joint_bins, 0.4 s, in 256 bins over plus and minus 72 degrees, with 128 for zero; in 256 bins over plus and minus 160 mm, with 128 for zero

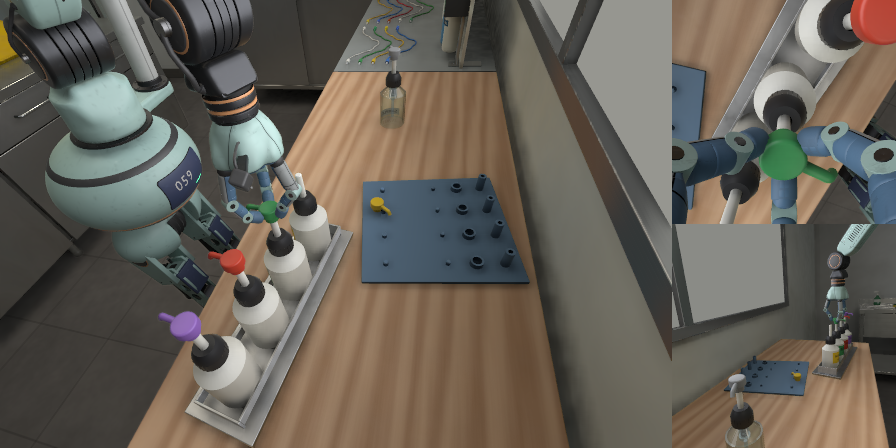R joints 23 24 110 -1 40 165, 430 -196 223, 3 -6 -100, -99 12 -4, 22, tips 0 -20 145, 16 9 145, -17 10 145. Torso joints 319. Base. Camera 642 -504 556, -23 64 -73, 97 23 -10

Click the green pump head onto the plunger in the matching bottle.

128 125 128 128 131 128 14 128 128 128 128 128 128 128 128 128 128 128 128 128
